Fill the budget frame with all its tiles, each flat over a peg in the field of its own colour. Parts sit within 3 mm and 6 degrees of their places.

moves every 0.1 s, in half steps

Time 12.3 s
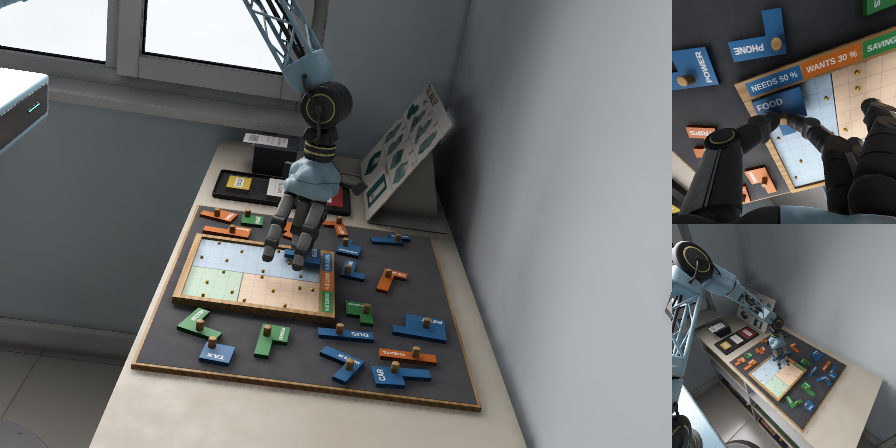C523 R509660600499600494466494406009t500482676i530606670m500514678r470606670e432507623

R502508500t500503499m500496499
Rt500501500m500498500
R502504500t500499500i500501499m500500499r500501499
Rm500500499
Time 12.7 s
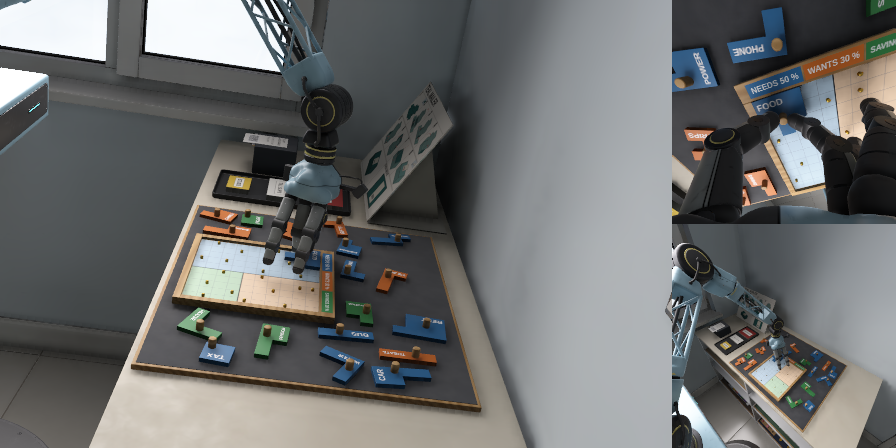C523 R509661600499600494466494406010t500482676i530605671m500515679r470605671e432508624

Rt500499500m500501500
Rt500499500m500501500
Rt500496500m500503500
Rm500504500
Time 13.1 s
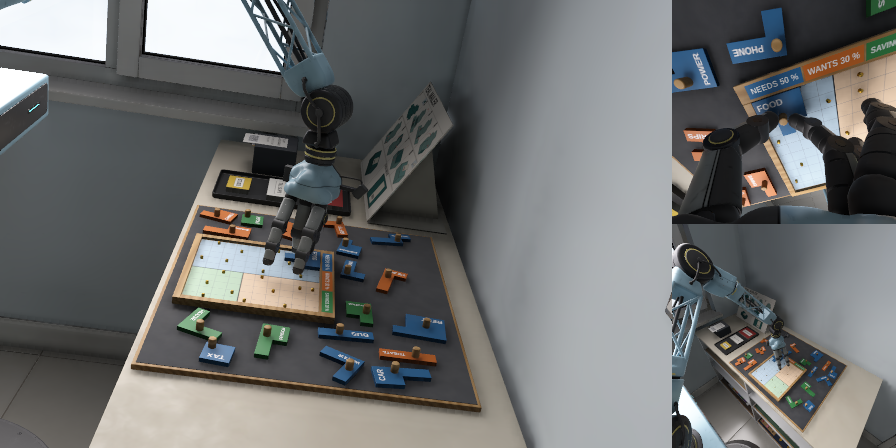C523 R509661600499600494466494406013t500480676i530606670m500516678r470606670e432508624

Ri500507496m500504500r500507496
R498498500t500499500i500511493r500511493
R498490500i500512491r500512491
R500482498i500511492r500511492
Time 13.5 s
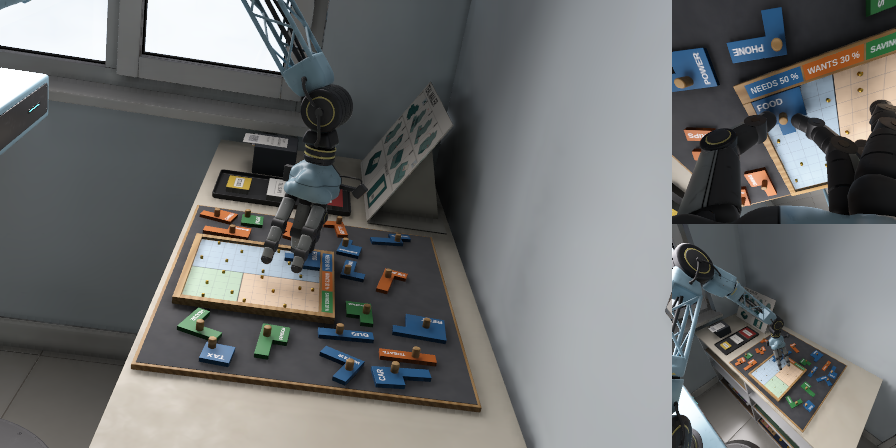C523 R509661600499600494466494406019t500477676i530616664m500520678r470616664e432508624

R500472498i500508494r500508494
R502468498500498500500i500505496r500505496
R514470497500488500500
R532478493498474502500
